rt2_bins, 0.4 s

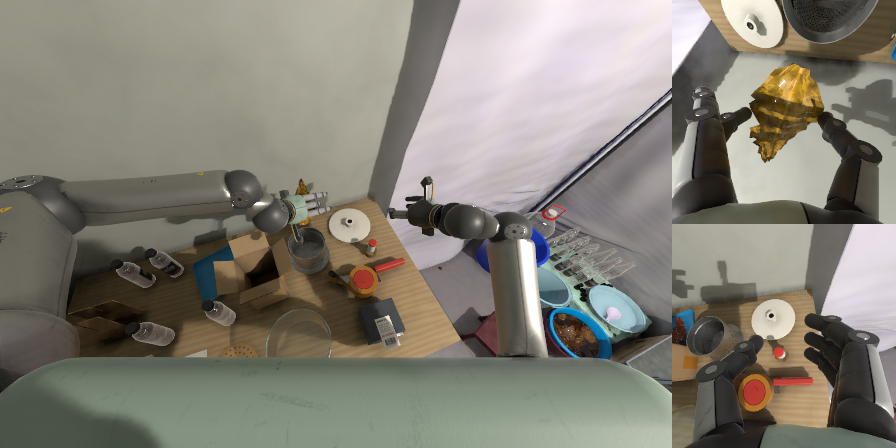R 568 -202 311, 69 31 -66, 34 -94 -8, 47, tips 0 -33 145, 23 32 146, 0 32 146, -23 32 146. L 578 109 304, 68 -13 -72, -8 96 -25, 77, tips 0 50 145, 23 -84 143, 0 -46 146, -23 -81 144. Base. Head 0 54. Camera 128 0 850, 58 0 -82, 0 -100 0

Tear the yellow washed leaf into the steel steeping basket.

0 128 179 113 140 152 177 158 128 128 128 128 128 128 128 128 128 128 128 128 113 77 71 123 104 129 128 128 128 128 128 128 128 128 128 128 128 128 128 128 128 128 128 128
